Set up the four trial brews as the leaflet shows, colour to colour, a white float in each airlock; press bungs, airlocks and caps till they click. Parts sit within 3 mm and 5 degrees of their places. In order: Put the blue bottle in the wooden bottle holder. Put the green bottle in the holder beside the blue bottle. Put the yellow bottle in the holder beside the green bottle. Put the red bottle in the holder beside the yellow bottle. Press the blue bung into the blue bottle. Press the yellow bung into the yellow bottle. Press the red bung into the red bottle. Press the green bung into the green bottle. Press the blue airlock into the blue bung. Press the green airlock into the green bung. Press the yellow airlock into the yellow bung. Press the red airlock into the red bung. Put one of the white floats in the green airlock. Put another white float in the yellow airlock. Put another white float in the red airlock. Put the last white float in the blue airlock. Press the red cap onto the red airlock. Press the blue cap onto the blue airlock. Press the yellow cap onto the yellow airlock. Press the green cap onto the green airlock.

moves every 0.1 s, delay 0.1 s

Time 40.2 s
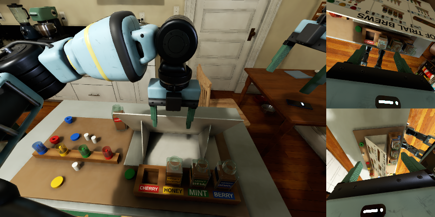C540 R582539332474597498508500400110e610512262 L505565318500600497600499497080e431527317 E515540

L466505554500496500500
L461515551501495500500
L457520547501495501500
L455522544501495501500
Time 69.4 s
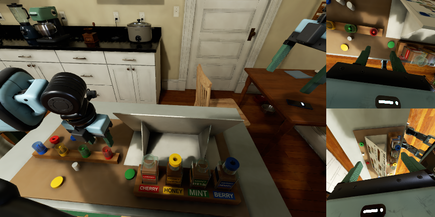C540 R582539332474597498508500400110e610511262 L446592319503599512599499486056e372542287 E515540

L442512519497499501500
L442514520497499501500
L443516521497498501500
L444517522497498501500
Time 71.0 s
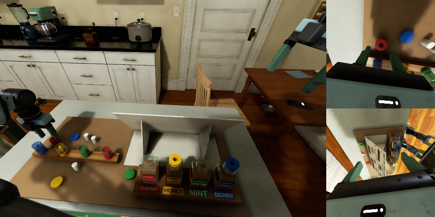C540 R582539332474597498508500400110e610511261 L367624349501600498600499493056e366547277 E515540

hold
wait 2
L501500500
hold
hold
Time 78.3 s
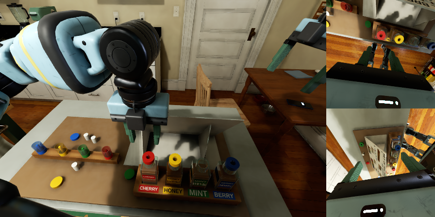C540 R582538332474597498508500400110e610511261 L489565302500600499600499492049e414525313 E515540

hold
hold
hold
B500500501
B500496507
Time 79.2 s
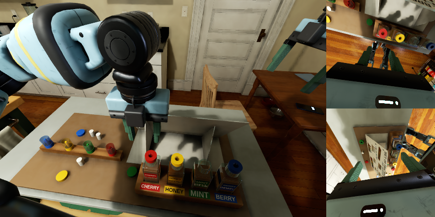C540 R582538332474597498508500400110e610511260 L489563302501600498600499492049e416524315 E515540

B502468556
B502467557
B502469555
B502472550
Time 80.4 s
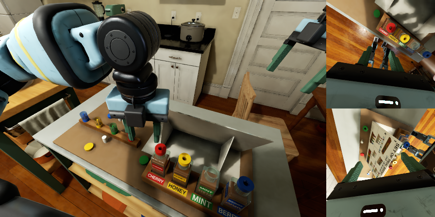C540 R582538332474597498508500400110e610511261 L489563302500600498600499492049e415524313 E515540

hold
hold
hold
E491503
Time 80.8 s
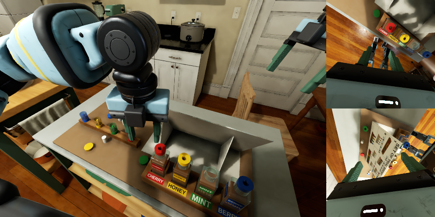C540 R582539332474597498508500400110e610511261 L489563302500600498600499492049e415524313 E515540

E469510
E446517
E437520
E450516
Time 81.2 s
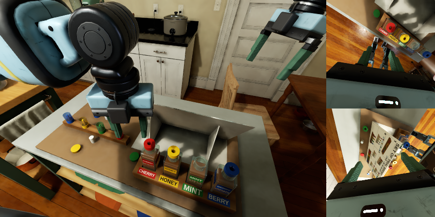C543 R566538343475597495522500402110e604510277 L479562300501600499600499506049e404523301 E507543

hold
hold
hold
hold
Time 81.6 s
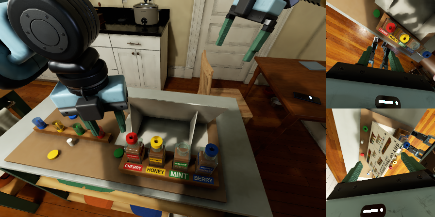C545 R550537351476597491535500406110e596509291 L469562297501600499598499519049e395522288 E499545

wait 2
R500496501 L499494500
R499496503500501500460 L497488500
R497509506500505500460 L487489501
R496527509500510500460 L476495501
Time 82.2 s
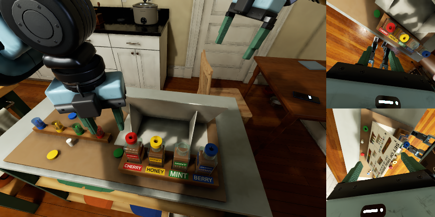C545 R550535352476597491534500406103e595509292 L468559297501600499598500519049e394520287 E499545

R496544513500514500460 L466504501
R495554515500515500474 L462509502
R495559515500515500500 L469509502
R495559515501515500500 L481506501
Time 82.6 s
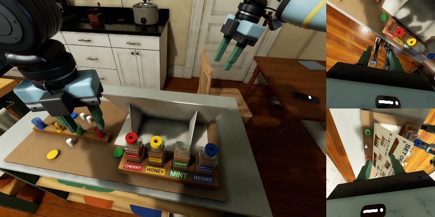C545 R548553357475597496516500401048e598517294 L455560297501600499598499519049e383524280 E499545

R495559515501515500500e501523505 L492503500
R495559515500515501500e497522506
R495560515500516501500
R495560515501516500500 L500500500
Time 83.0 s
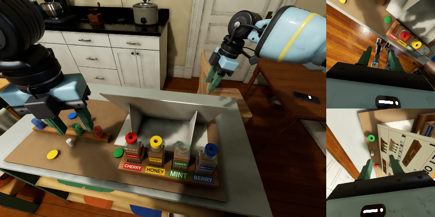C545 R546578364474597502494500400048e598527296 L450561297501600499598499519049e379526276 E499545

R495560515501516500500
R495558515501516500500
R496554514500514500500
R497547512500512500500
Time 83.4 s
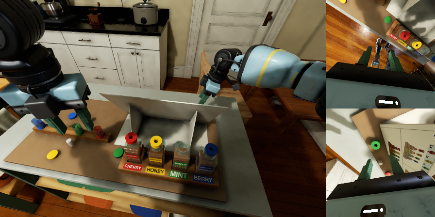C545 R543605371475596508470500405048e593540299 L450561297501600499598499519049e379526276 E499545

R498533507
R499520503501502500500
R499508502
hold
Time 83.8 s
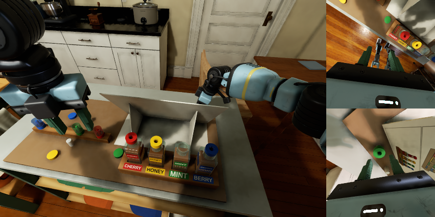C545 R542620374476596511459500409048e588548300 L450561297501600499598500519049e379526276 E499545

hold
hold
R500507501
R500514501
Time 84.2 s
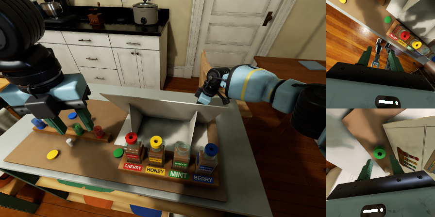C545 R542621374476596511459500409048e588549301 L450561297501600499598499519049e379526276 E499545

R500518501
R500516501500500500475
R499510500
R500504500
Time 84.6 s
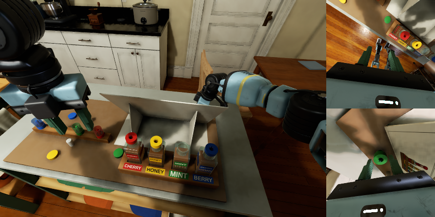C545 R542628375476596511459500409038e585553301 L450561297501600499598500519049e379526276 E499545

hold
hold
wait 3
R500494500
R500485500
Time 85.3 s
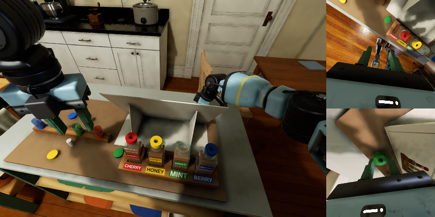C545 R542628375476596511459500409036e585554301 L450561297501600499598499519049e379526276 E499545

R500468500
R500455498
R500444497e512465498
R500440494
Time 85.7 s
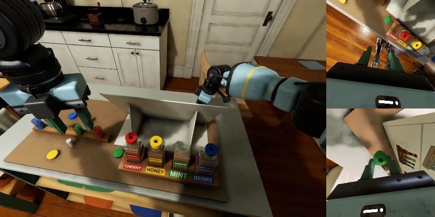C545 R542615374476596511459500409036e589546300 L450561297501600499598499519049e379526276 E499545

R499437491
R498438487500498500500
R497439481500487500500
R495443473499475500500
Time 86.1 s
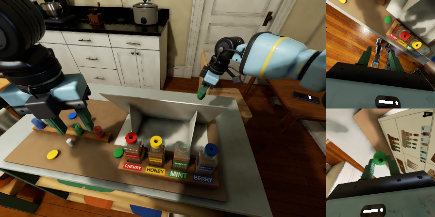C545 R542589371476596511460501408036e595531298 L450561297501600499598499519049e379526276 E499545

R494451465499467500500
R494459458499464500500
R493470453499462500500e513487490
R492478451499462500500e511489491
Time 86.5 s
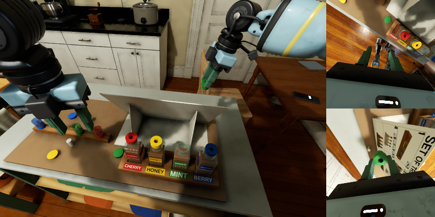C545 R540567356474597500503501400036e600522294 L450561297501600499598499519049e379526276 E499545

R490483454499464500500e507493494
R488485458499466500500e502494497
R484491458499467500500e498496500
R480491457500467500500
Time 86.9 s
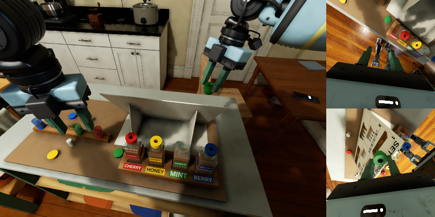C545 R535559336478597487554501416036e603518291 L450561297501600499598500519049e379526276 E499545

R475495456499465500500
R472501457499464500500
R474510463499465500500
R479520470499468500500e483508510
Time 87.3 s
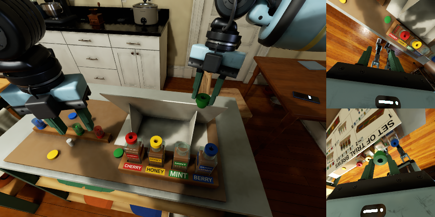C545 R525557317488597478589501454036e599517293 L450561298501600499598500519049e379526276 E499545

R484530478499479501500e488510508
R489536485500490501500e494514506 L500500500
R493543490
R495544494
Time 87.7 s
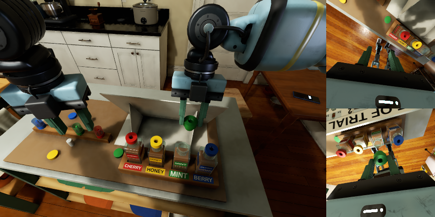C545 R518569307496597475599500486036e594522297 L450561297501600499598500519049e379526276 E499545

R497536497
R499522499
R500509500500500500500
R500502500
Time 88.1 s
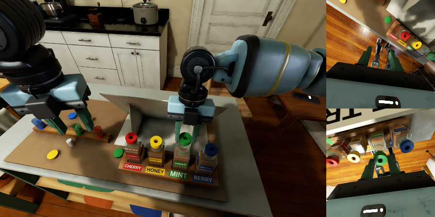C545 R517584305496597475599501486036e593530298 L450562298501600499598500519049e379526276 E499545

R500500500
hold
R500501500
R499504499
R499508498
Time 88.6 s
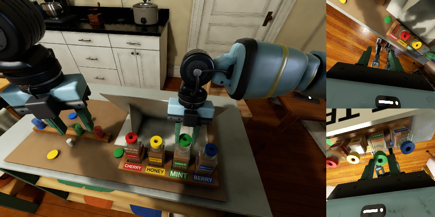C545 R516585305496597475599501486036e593530299 L450561298501600499598499519049e379526276 E499545

R499511498
R500512499
R500513500
R500514500
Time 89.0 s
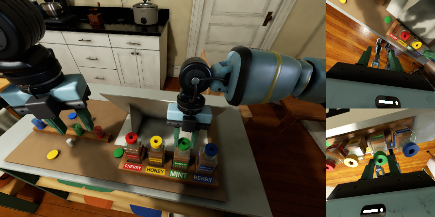C545 R516590304496597475599500486036e593533299 L450562298501600499598499519049e379526276 E499545

R500513500
R500511500
R500512500
R501511500
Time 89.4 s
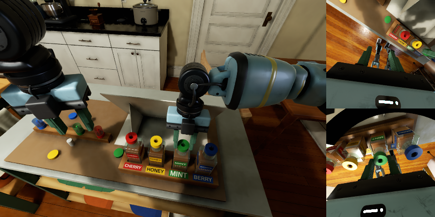C545 R516593305496597475599501487037e593535300 L450562298501600499598499519049e379526277 E499545

hold
hold
R501505500 L498494502
R501501500500501499512e499496500 L495490504500501500505
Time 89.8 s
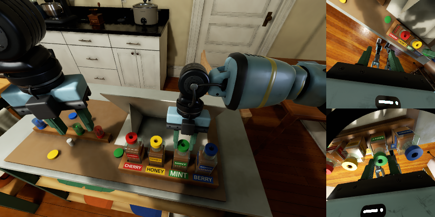C545 R516593305496597475599501487036e593535299 L450561298501600499598500519049e379526277 E499545

R501500500 L483494511501502500500
R500499500 L471503518502503500500
R499497500 L459514523503504500500
R499495500 L453522526504505500500
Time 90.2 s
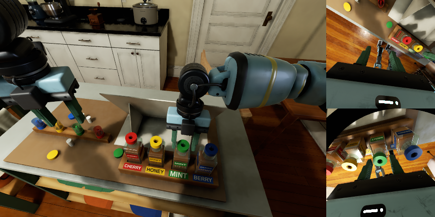C545 R516593304496597475599500486048e593534299 L440561303501600501599499516054e375527272 E499545

R500490500 L451526528504506500500e478515472
R503484500 L451527529504506501500
R515478500 L451527529504505501500
R530474499502500500500 L451527529504505501500
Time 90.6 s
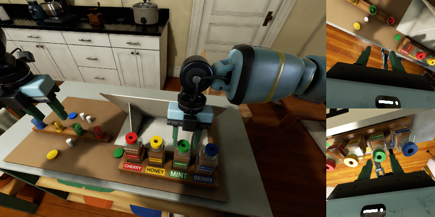C545 R517587304496597475599500486048e593532299 L419571315501600506600499507054e366534261 E499545

R547477498504500499500e541485477 L451527529505505500500
R559481497505500499500e549489469 L451526529505505500500
R564483497504500499500e554495462 L451526530505506500500
R565485497504500499500e551500458 L451528530504506500500
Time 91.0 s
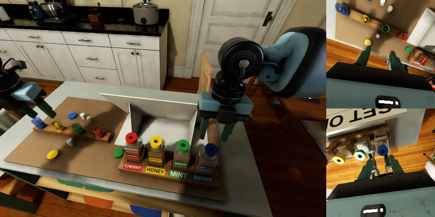C545 R539577303497598481599501486048e610527289 L397583327502599513600498500054e362539254 E499545

R565485498504500499500e546502455 L451527530504505500500
R565485497504500499500e541502452 L451527530505505500500
R565486497504500499500 L452527530505506500500
R565485498505501498500 L453527529505506500500
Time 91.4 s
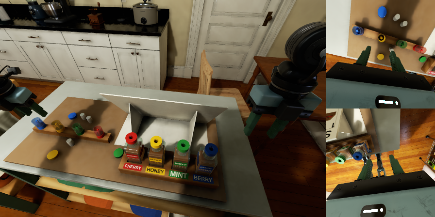C545 R567571302497599488599501485048e630527270 L375595340503598518600498491054e362542254 E499545

R565485498505501498500 L458526527505505500500
R564485498505500499500 L463524523504504500500
R561486498505500499500 L475519517
R554488498505501498500 L487513510
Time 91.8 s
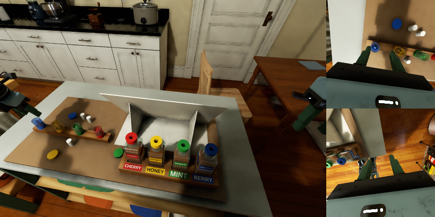C545 R595564301498600496599501485048e642532249 L357606349505597523599498484054e366547261 E499545

R539491499 L496507505
R524494500502500499500
R511498501
hold
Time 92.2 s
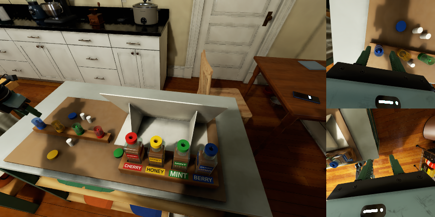C545 R610561301499600501599501484048e645534238 L355609351505597524599499484054e368549264 E499545

R500500500
hold
R500500500 L500501500
L499506499
L497513497
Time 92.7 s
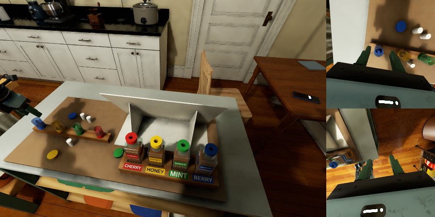C545 R610561301500600501599500484048e645534238 L355609351505597524599499484054e368549264 E499545

L498523497e500505499
L499530498
L500526500
L500518500501500500465
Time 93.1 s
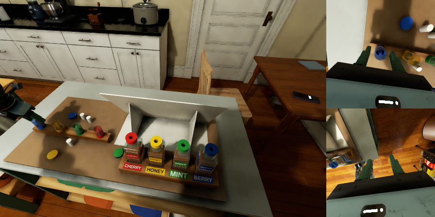C545 R610560300500600501599500484048e646534238 L354619350505597524599499484054e369551264 E499545

L500509500
hold
L500501500
hold
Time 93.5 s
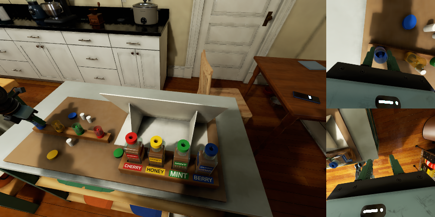C545 R610560301500600501599500484048e645534238 L354623350505597525599499484033e369553264 E499545

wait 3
L500493500
L500484500
L500472500
L503464499
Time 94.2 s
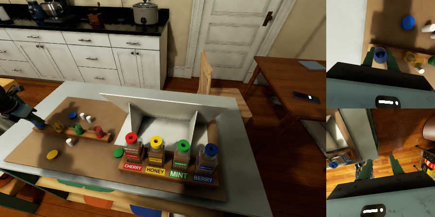C545 R610560300500600501599500484048e646534238 L354619350505597525599499484033e368552263 E499545

L516463499499501500500
L532467499499502500500
L547473498500503500500e496487495
L557477497500504500500
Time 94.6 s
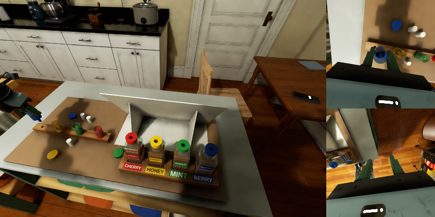C545 R610560301500600501599500484048e646534238 L361604350505597524598499483033e366547261 E499545

L561479496500504500500
L561481496500504499500
L562481494500504499500
L562483491500504500500e507493512
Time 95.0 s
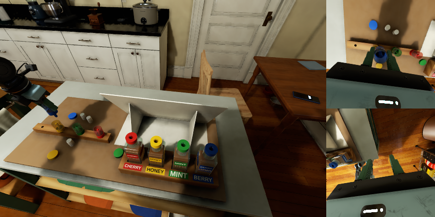C545 R610561301500600501599500484048e645535238 L387595349506597524597499477033e366544261 E499545

L562486488499503500500e509492514
L562487487499503500500e511495516
L561488485500504499500e513496518
L562490483500504499500e515496520
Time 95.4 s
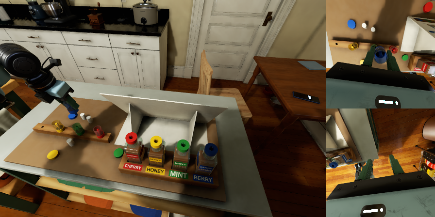C545 R610561301500600501599500484048e645535238 L414588344507597523596500472033e370541267 E499545

L561491482500505500500e518496522
L561491482500505500500e522495524
L561491481500505500500e525495525
L561493480500505500500e528495526
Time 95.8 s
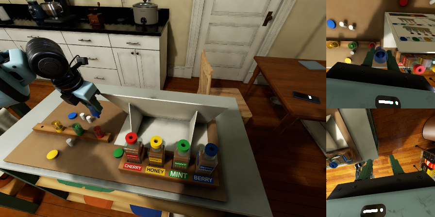C545 R610560301500600501599500484048e645534238 L441584337509597523594500466033e378539277 E499545

L561494479500504500500e533495527
L561493478500504499500e538494527
L561493478500504499500e542493526
L560495478500504500500e544493524
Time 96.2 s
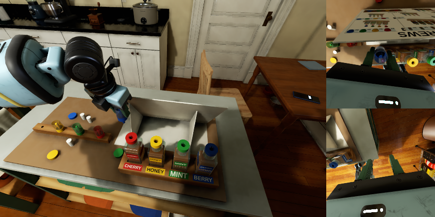C545 R610561301500600501599500484048e645534238 L468581328510597523592500460033e392537288 E499545

L560494478500504500500
L560494478500504500500
L560494478500504500500
L561494477500504499500e556492511
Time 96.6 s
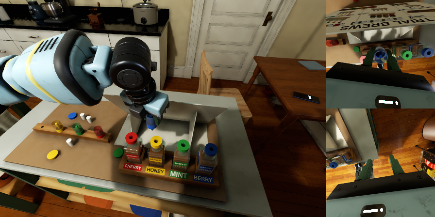C545 R610561301500600501599500484048e645534238 L495578319511597522589500455033e413534298 E499545

L561495477500505499500e557491507
L559495478500505500500e557491502
L555496479500504500500
L548495482501503499500
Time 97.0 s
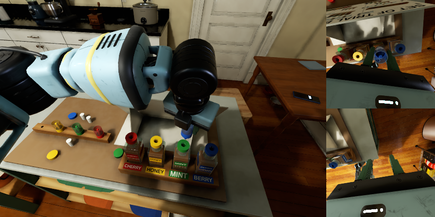C545 R610561301500600500599500484048e645534238 L521576309513597520586500449033e439530301 E499545

L534500487
L521500493500501499500
L509501497
L502500499
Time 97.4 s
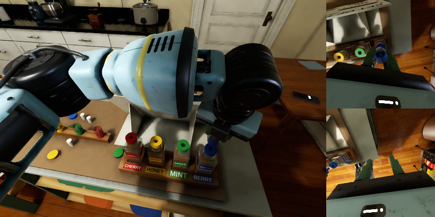C545 R610561301500600501599500484048e645535238 L537575304514597520584499446033e454530300 E499545

hold
hold
L500505501
L500510502
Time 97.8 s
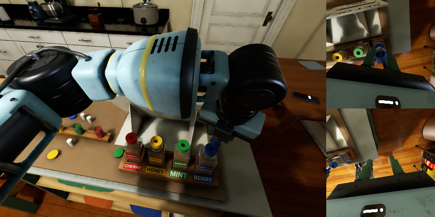C545 R610561301500600501599500484048e645535238 L538575303514597520584499446033e455530300 E499545

L500512502
L500512501
L500513500
L500513500
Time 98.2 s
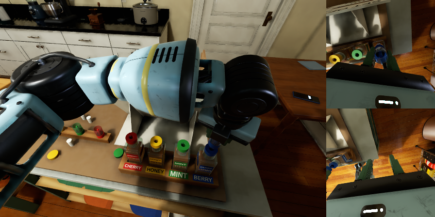C545 R610561301500600501599500484048e645535238 L538580304514597520584499446033e455533300 E499545

L500513500
L500514501
L500513500
L500510500
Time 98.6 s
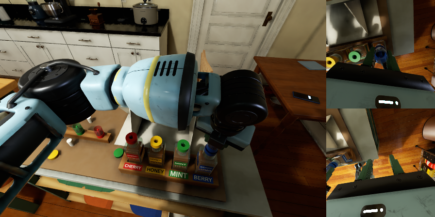C545 R610561301500600501599500484048e646535238 L538586304514597520584499446033e455536300 E499545

L500510501
hold
hold
hold
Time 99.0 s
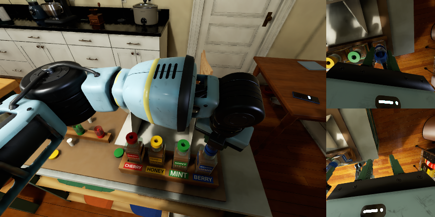C545 R610561301500600501599500484048e646535238 L538586304514597520584499446033e454536301 E499545

L500506501
L500501500500500500512
L500500500
L500499500
L500497500
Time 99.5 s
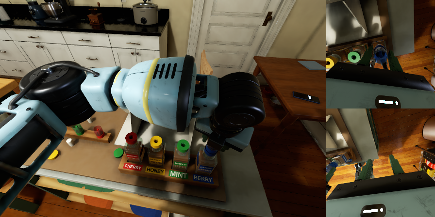C545 R610561301500600501599500484048e645534238 L538586304514597520584499446045e454536300 E499545

L500495500
L500491500e500492500
L500485500e501488499
L499477500e500486499
